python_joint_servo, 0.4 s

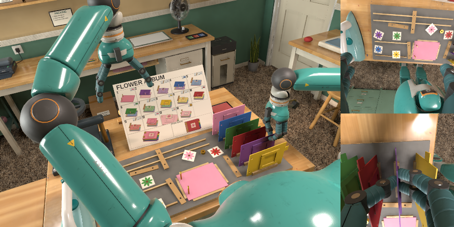R joints 81 86 -57 126 -79 91 60, 368 -275 1009, 1 0 -100, -100 1 -1, 0, tips 0 -6 144, 12 7 146, -12 7 146. L joints 136 60 -85 69 -59 115 -46, 465 202 1299, 0 0 -100, 1 -100 0, 126, tips 0 75 145, 12 -74 147, -12 -74 147. Torso joints 471. Base. Camera -157 262 1638, 78 -23 -59, -35 -93 -10
right.servo_j([1.407, 1.500, -0.988, 2.197, -1.378, 1.589, 1.053])
right.gripper.move(0.000)
right.move_thumb(0.000, -0.006, 0.144)
right.move_index(0.012, 0.007, 0.146)
right.move_middle(-0.012, 0.007, 0.146)
left.servo_j([2.369, 1.044, -1.476, 1.200, -1.030, 2.005, -0.805])
left.gripper.move(0.126)
left.move_thumb(0.000, 0.075, 0.145)
left.move_index(0.012, -0.074, 0.147)
left.move_middle(-0.012, -0.074, 0.147)
torso.move(0.471)
base.move(0.000, 0.000, 0.000)

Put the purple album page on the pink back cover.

right.servo_j([1.479, 1.496, -0.955, 2.150, -1.293, 1.672, 1.042])
right.move_thumb(0.000, 0.015, 0.132)
right.move_index(0.012, -0.010, 0.138)
right.move_middle(-0.012, -0.010, 0.138)
left.servo_j([2.348, 1.152, -1.514, 1.491, -0.976, 1.739, -0.535])
torso.move(0.474)
